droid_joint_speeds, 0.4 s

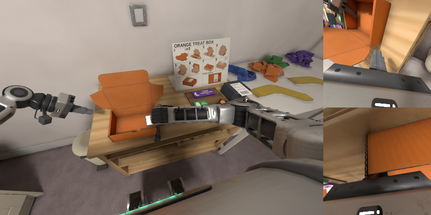R joints 48 29 -82 108 22 -84 82, 433 -78 20, 49 -3 -87, 5 100 0, 9. L joints 53 53 -59 79 111 -68 7, 500 226 118, 8 -69 -72, 9 72 -69, 0. Torso joints 399. Base. Head -15 50. Camera 113 -20 518, 62 -17 -76, -26 -97 0

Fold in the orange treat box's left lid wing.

[0.00, 0.00, 0.00, 0.00, 0.00, 0.00, 0.00, 1.00, 0.21, -0.67, 0.10, -1.28, 0.34, -0.62, -0.55, 1.00, 0.000, 0.000, 0.000, 0.000, 0.00, 0.00]
